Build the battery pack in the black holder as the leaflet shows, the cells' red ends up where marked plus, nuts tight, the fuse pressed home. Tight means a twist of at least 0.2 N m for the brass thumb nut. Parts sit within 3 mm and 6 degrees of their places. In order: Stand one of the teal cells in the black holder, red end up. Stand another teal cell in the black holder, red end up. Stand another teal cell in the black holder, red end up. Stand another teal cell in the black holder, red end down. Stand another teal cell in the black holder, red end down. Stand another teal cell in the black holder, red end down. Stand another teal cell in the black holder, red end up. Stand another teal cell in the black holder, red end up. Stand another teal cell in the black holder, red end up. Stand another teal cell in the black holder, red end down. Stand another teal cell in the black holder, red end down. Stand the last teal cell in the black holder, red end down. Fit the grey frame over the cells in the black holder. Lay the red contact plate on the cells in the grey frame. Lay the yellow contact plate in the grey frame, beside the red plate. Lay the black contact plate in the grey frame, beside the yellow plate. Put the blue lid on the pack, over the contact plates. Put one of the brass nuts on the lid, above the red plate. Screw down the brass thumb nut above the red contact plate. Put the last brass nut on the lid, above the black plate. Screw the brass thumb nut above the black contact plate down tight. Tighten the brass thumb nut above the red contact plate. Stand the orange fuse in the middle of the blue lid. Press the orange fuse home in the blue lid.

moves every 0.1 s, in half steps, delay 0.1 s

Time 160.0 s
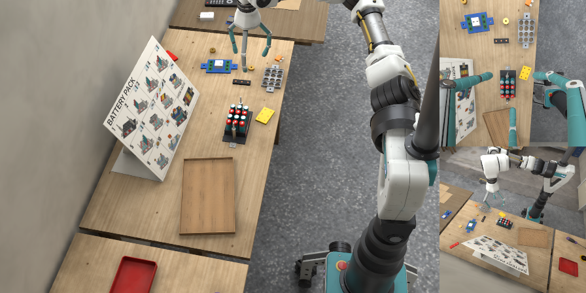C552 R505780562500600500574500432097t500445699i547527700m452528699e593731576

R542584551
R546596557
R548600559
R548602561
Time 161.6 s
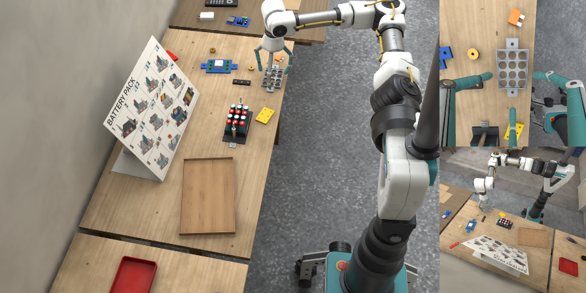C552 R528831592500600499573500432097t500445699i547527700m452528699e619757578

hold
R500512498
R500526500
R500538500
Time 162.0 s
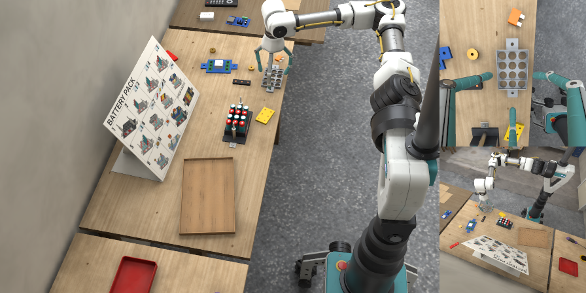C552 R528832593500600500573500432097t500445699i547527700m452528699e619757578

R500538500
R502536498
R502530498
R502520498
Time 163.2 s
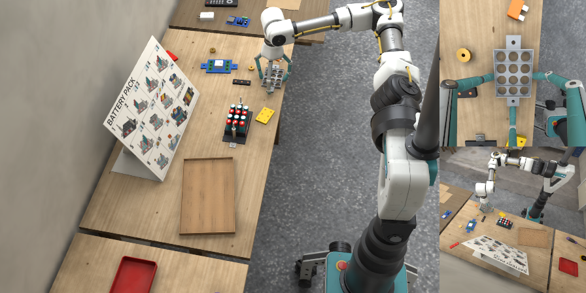C552 R528841593500600500573500432088t500452699i545526699m457525699e618756578

Rt500502500i497498500m503498500
Rt500506499i492495499m509495499
Rt500510499i486491499m514492499
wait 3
R502476496
R499454492
R491428479
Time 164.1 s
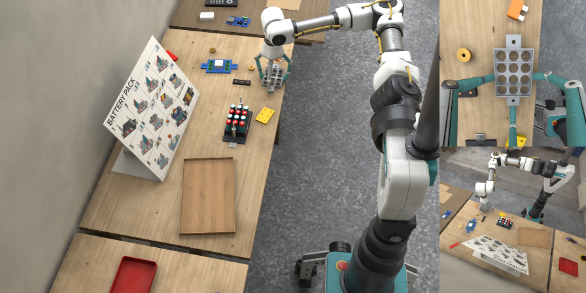C552 R528840593500600500573500432084t500453699i544525699m459524699e618756578

R479412463
R468402444
R459400429
R450408413
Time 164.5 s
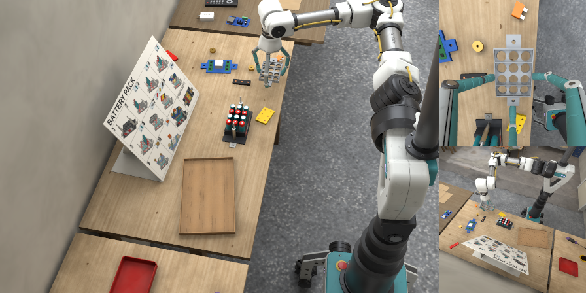C552 R524826587500600500573500432084t500453699i544525699m459524699e617755578

R443422402
R437444392500498500500
R434466384
R434482380
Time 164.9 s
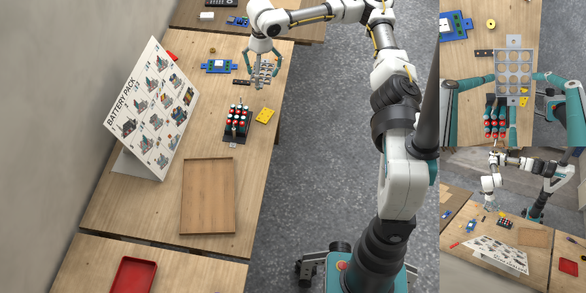C552 R515814571500600500573500432084t500453699i544525699m459524699e608750579

R432492378
R430496379
R432498378
R432498382e402440473
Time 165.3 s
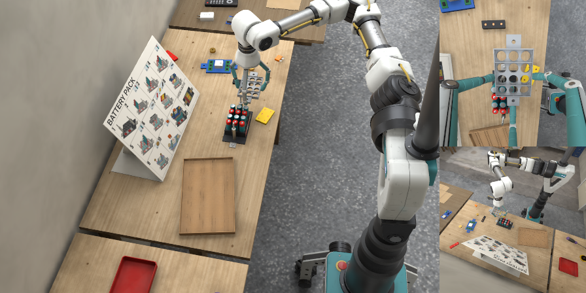C552 R503813552500600500574500432084t500453699i544525699m459524699e593744578

R436498390500500500500e408436470
R452506413e424454473
R470518442
R486518469
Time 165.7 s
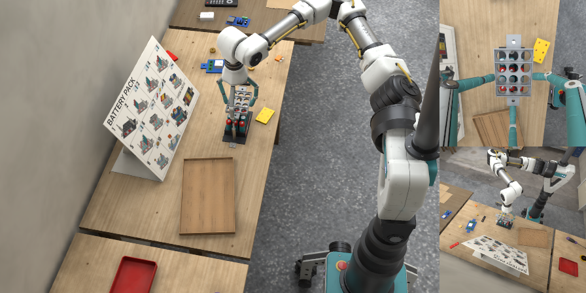C552 R493814536501600501574500432084t500453699i544525699m459524699e577735574

hold
hold
hold
hold
hold
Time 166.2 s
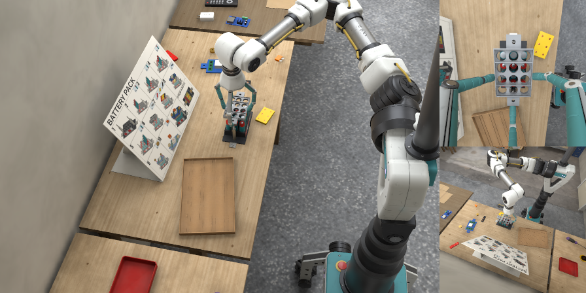C552 R492816533500600500574500432084t500453699i544525699m459524699e574735573

R502502498498500500500
R502506498
R502510498
R502512498i488491499m511493499
R502512498
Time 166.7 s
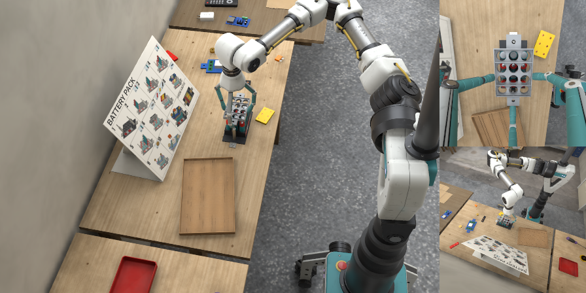C552 R492817533500600499574499432084t500453699i544525699m459524699e574735573

R502512498
R502512498
R502512498
R502512498
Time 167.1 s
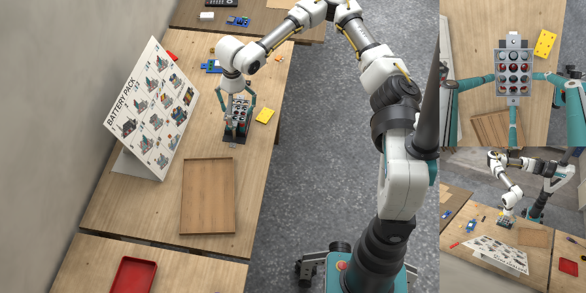C552 R492820533500600499574499432084t500453699i544525699m459524699e574736573

R502512498
R502512498
R502512498
R502512498
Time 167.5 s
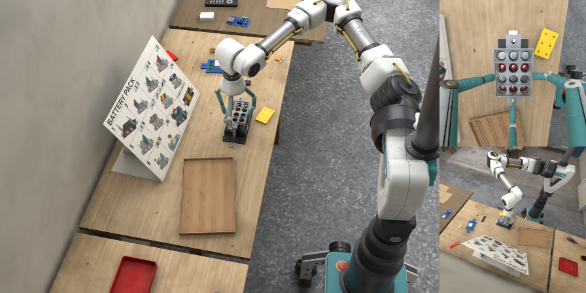C552 R492823533501600499574499432084t500453699i544525699m459524699e574737573

R502512498
R502512496
R502512496
hold
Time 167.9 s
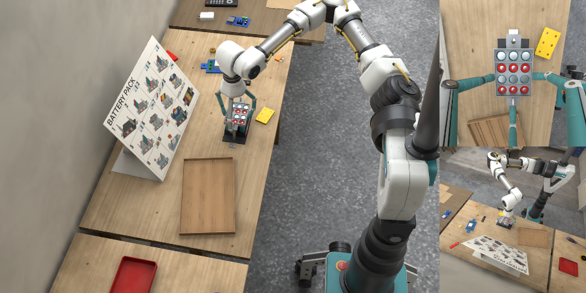C552 R492825533500600499574499432084t500453699i544525699m459524699e574738573

hold
R502496498
hold
hold
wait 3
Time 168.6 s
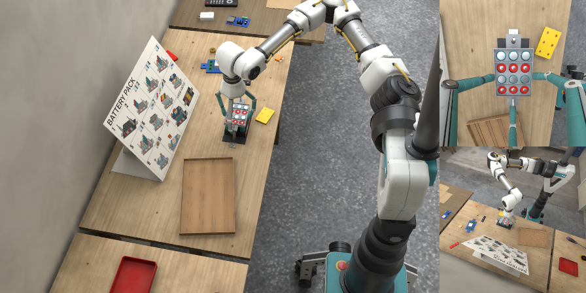C552 R492825533500600499574499432085t500453699i544525699m459524699e574738573

R500498496t500506499i492495499m507495499
Rt500501500i498499500m502499500
Rt500499500i501500500m499500500
Rt500499500i501501500m499501500
R502498498t500498500i501501500m498501500
Rt500497500i502501500m497502500
Rt500493500i505503500m494504500
Rt500493500m494503500
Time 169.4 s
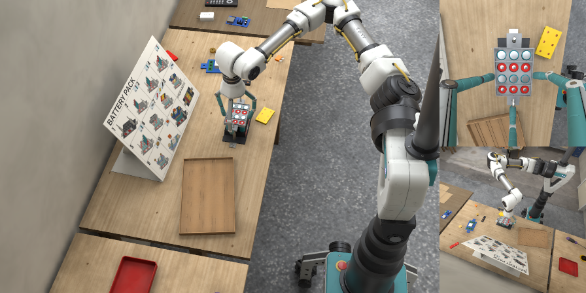C552 R492826533500600499574499432090t500450699i547526699m457525699e573738573

Rt500496500i501501500
hold
hold
Ri499500500
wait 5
R502496500
hold
hold
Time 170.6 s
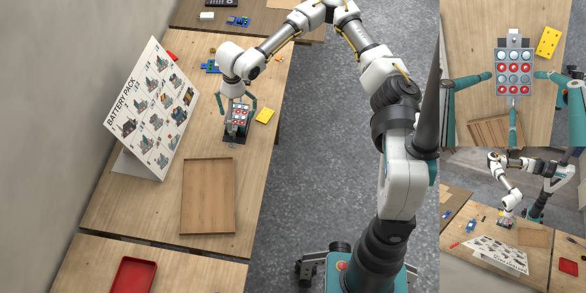C552 R492826533500600499574499432101t500444699i549529699m451528699e573738573

hold
R502482498
R502464498
R502444498
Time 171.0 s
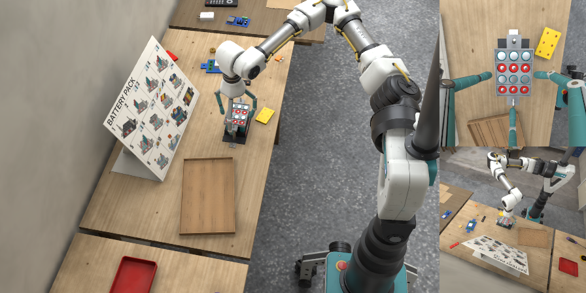C552 R492824533500600499574499432101t500444699i549529699m451528699e574738573

R502432496t500503500i497498500m503499500
R502434498t500505500i495497500m505497500
R502446498t500515499i481489498m519489498
R502466498t500503500i497498500m503498500
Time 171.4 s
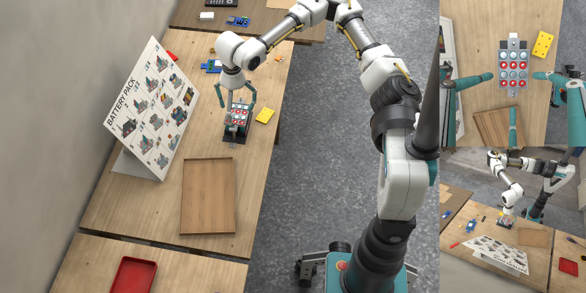C552 R492815533500600499574499432091t500448699i545526699m455526699e575736573

Rt500496501i504502501m496503501
Rt500493501i509505501m491505501
hold
R502496498
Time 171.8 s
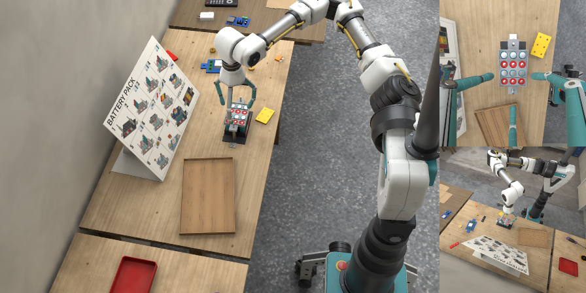C552 R492812533500600499574499432091t500448700i545526700m455526700e575735573

hold
B500498500
B501494500
B501487500
B501479500
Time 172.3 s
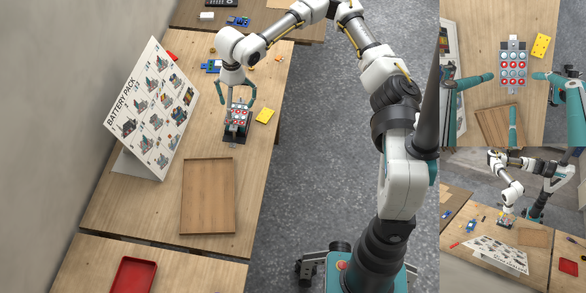C552 R492811534500600499574499432092t500448700i545526700m455526700e575735574

B502471500
B503465500
B503460499
B504455499
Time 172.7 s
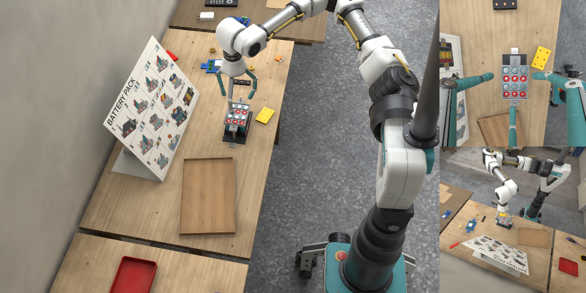C552 R493812546500600499574499432092t500448700i545526700m455526700e577735586

B504450500
B504446500
B504442500
B505439499
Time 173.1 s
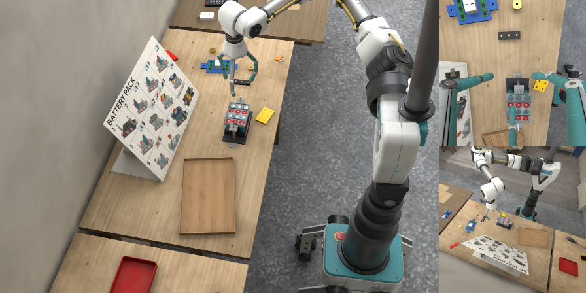C552 R495812568500600499574499432092t500448700i545526700m455526700e579735608

B505436499
B505434499
B505433500
B505434500
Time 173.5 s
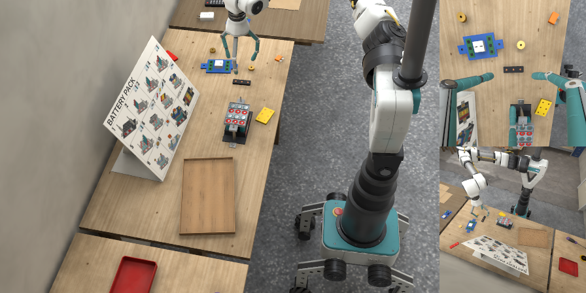C552 R498812596500600499573499432092t500448700i545526700m455526700e581735636

B505435499
B505436499
B505438500
B505441500
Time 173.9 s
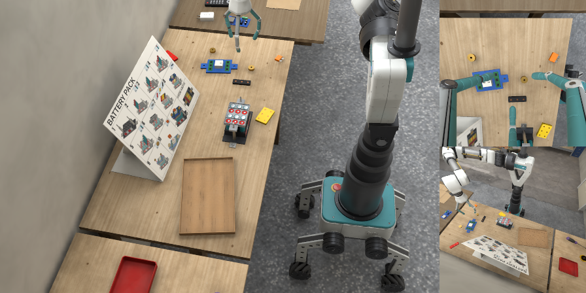C552 R500812626500600499573499432092t500448700i545526700m455526700e584735664

B505445499
B504449499
B503454500
B503459500
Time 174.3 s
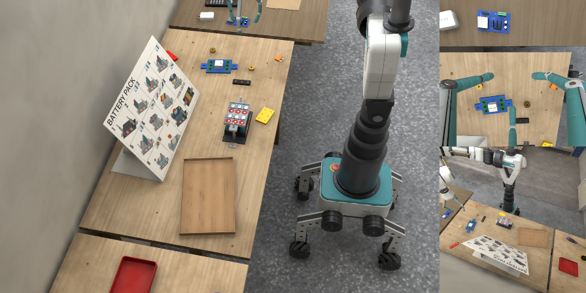C552 R503812651500600499573499432092t500448700i545526700m455526700e586735689

B503465500
B502472500
B501479499
B501485499
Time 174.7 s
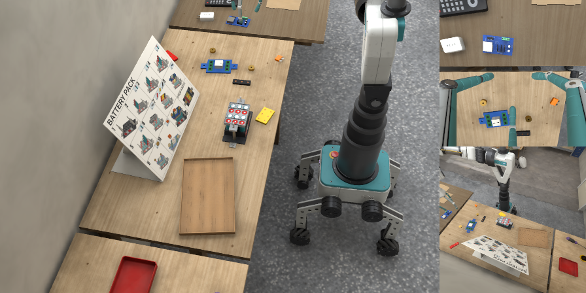C552 R504812665500600499573499432092t500448700i545526700m455526700e587734705

B501492500
hold
hold
hold
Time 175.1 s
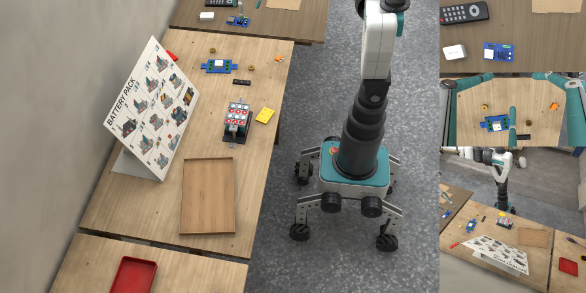C552 R505812671500600499573499432092t500448700i545526700m455526700e587734709

hold
hold
R479502494496504504500
R454508481494510506500
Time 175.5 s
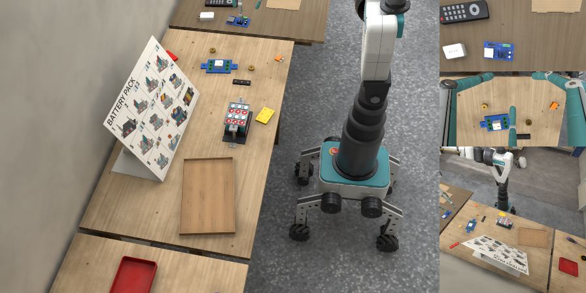C552 R505812670500600499573499432092t500448700i545526700m455526700e588735709

R423514468491518511500
R403518459487522513500
R390520454485526515500e434504473
R384522453483526515500e431504469
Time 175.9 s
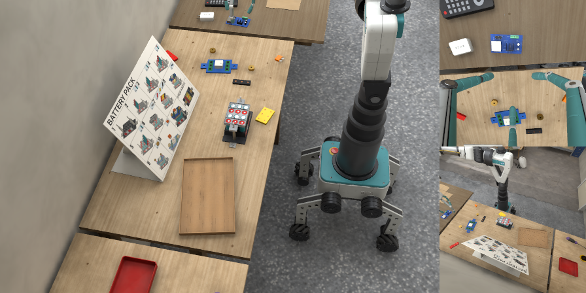C552 R494814666496600495568499426092t500448700i545526700m455526700e581735707

R382522451481526515500e431508467
R380522451481526515500e431516465
R382522451481526515500e431522463
R382524451481526515500e429526459
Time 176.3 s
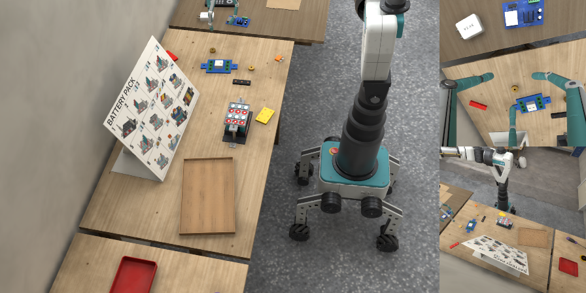C552 R477817659488598487558496418092t500448700i545526700m455526700e569735701

R382524451479526516500e431528457
R380524451479526514500e432532453
R382524451479526514500e428534447
R382524451477526512500e429538443
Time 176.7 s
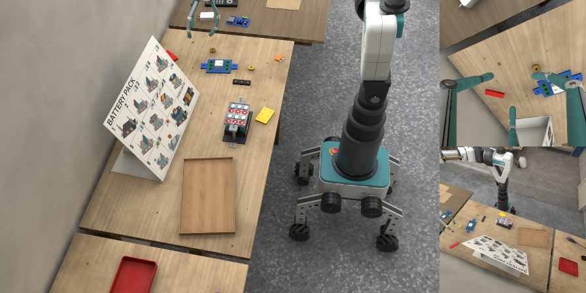C552 R454822650477595478544490411092t500448700i545526700m455526700e557739694

R382524451477526512500e433540439
R386522452477524512500e433544435
R405518459481520509500
R427514469486516507500
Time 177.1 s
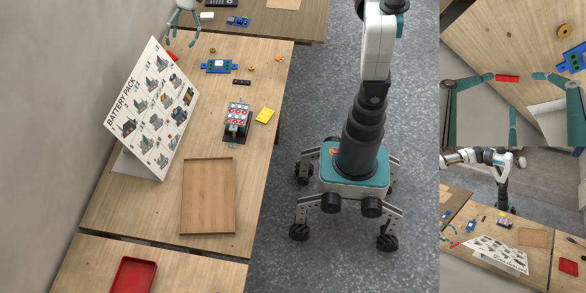C552 R433826641468590470532480407092t500448700i545526700m455526700e546745684

R456508481492510507500
hold
R496498494498502502500
hold
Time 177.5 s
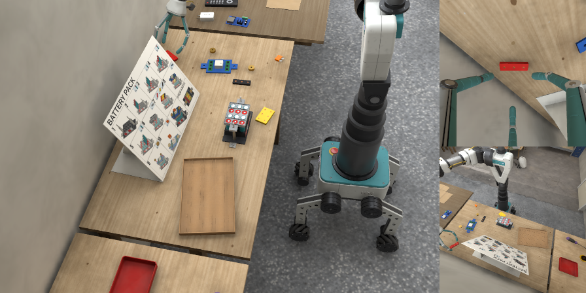C552 R423828638463587467526475407092t500448700i545526700m455526700e540749678

hold
R502498498
hold
R502506498
R504520494
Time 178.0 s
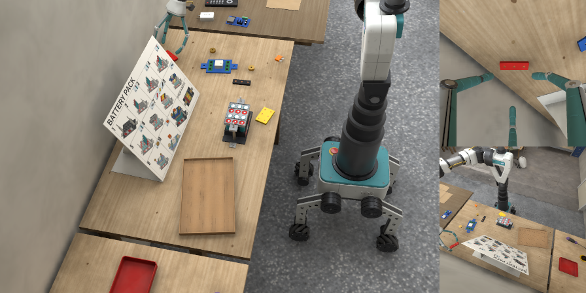C552 R423828637463587466526475407092t500448700i545526700m455526700e540749678

R504532494
R504538494
R504536496
R504534496
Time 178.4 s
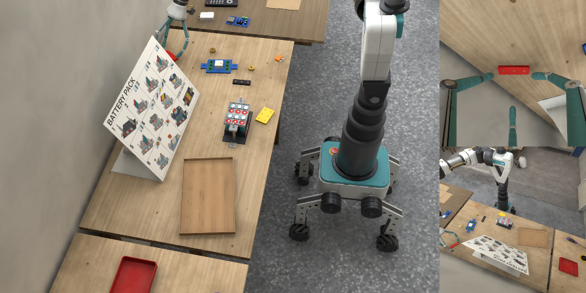C552 R423833637463587466526475407092t500448700i545526700m455526700e540751677

R502526496
hold
hold
hold
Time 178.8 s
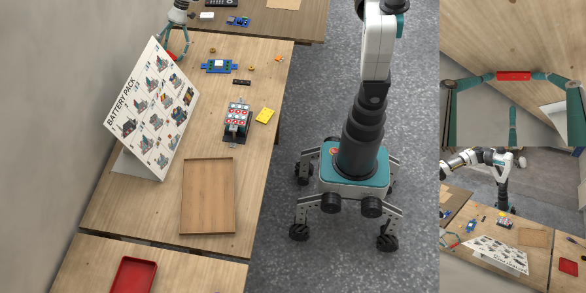C552 R423837637463587466526475407092t500448700i545526699m455526700e539754677

Rt500506500i495497500m505497500
Rt500511500i490494500m510495500
Rt500503500i496497500m504498500
Rt500504499i494496499m506497499
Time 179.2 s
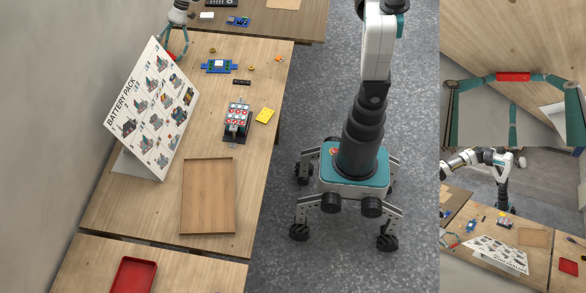C552 R423838637463587466526475407079t500454700i540524700m462522700e539754677

R504498498
Rt500507499i493494499m505497499
Rm503498500
Rt500506500i494493500
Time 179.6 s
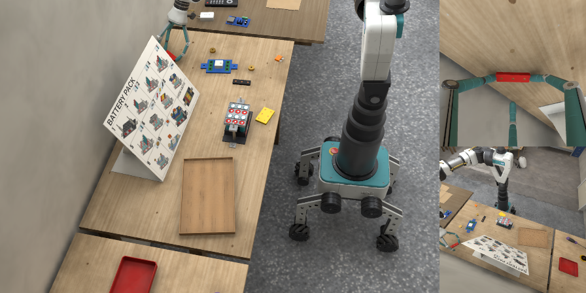C552 R423838637463587466526475407074t500455699i539524699m466520699e539754677

hold
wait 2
R502474496e498484496
R505448492
R514420477500498500500i495492499
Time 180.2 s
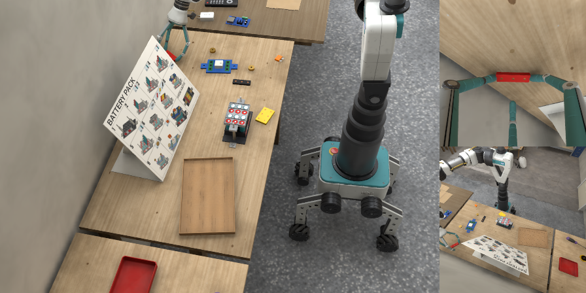C552 R423837637463587466526475407073t500455699i539525700m467519699e540754677

R525406462502494500500
R536396443502490500500
R543390431502488498500e513440507
R548386422502486498500
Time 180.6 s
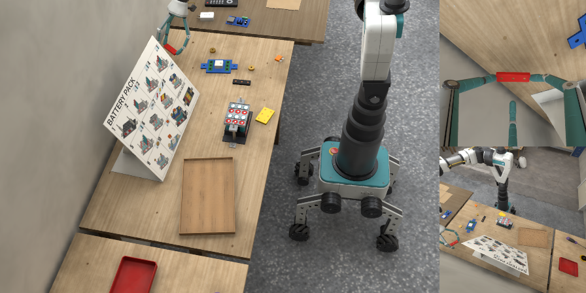C552 R426824632464587466529475407073t500455699i539524700m467519699e541746679

R552386418502486498500
R556392414502486498500
R557400407502484498500e508448493
R563414399502482498500
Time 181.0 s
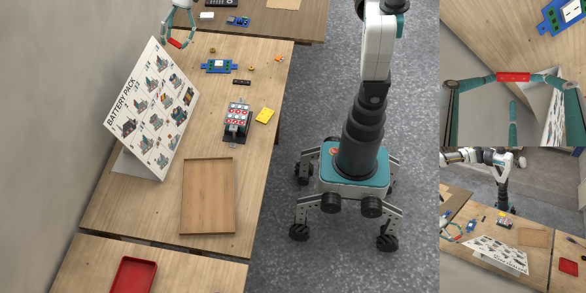C552 R434806619467587464535476409073t500455699i539524700m467519699e544736680

R568430391502480498500
R571452384500480498500
R575468380500480498500e493478485
R577482378500478498500e488482479
